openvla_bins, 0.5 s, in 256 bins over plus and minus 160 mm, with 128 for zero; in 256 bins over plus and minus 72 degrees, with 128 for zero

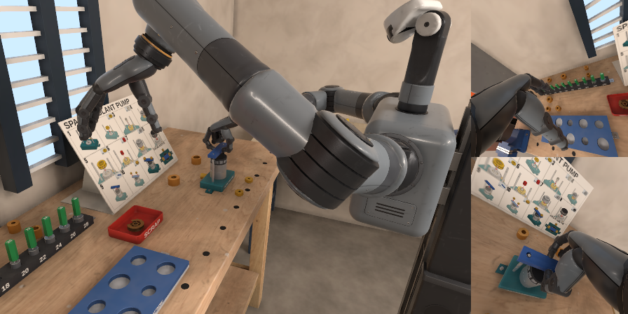R -58 -21 1194, -5 92 40, -85 -25 46, 12, tips 17 26 108, 26 64 110, 6 45 64, -13 42 57. L -206 -55 632, -4 91 41, 98 -4 19, 96, tips 17 13 122, 29 -106 123, 6 -107 125, -18 -107 121. Base. Camera 588, 5 -91 -41

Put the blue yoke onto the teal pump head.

127 139 133 128 128 128 0 128 128 128 128 128 128 128 128 128 128 128 128 128 128 128 128 128 128 255 128 128 128 128 128 128 128 128 128 128 128 128 128 128 128
